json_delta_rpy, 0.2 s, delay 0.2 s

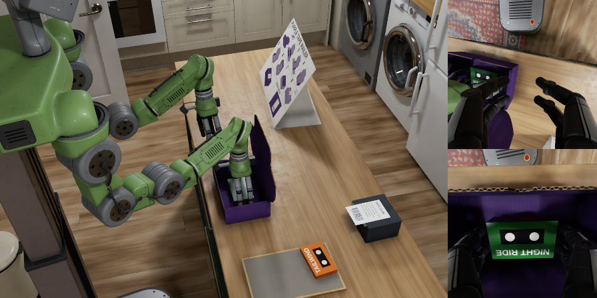R 520 31 905, 0 0 -100, 14 99 0, 122, tips 18 -69 147, 18 69 147, -18 69 147, -18 -69 147. L 478 203 1024, 0 -21 -98, -1 98 -21, 43, tips 18 29 147, 18 -29 147, -18 -29 147, -18 29 147. Base. Camera 125 -1077 2112, 22 72 -66, 94 -34 -5

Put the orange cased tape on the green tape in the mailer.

{"right": {"position": {"x": 0.0, "y": -0.2, "z": 0.9}}}
